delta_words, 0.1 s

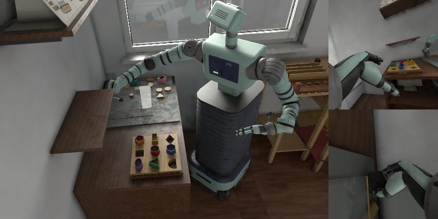R -453 935 1154, -23 94 25, -74 0 -67, 38, tips 13 14 104, 20 64 105, 5 64 105. L 342 842 825, -73 62 30, 67 53 52, 81, tips 13 10 103, 18 -89 104, 3 -90 105. Base. Camera 1005, -4 63 78, 100 6 0

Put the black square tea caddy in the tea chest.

R right 5 up 37 away 1 tipaway 0 close 15t502525494i499486497m500487496 L right 1 B500500500
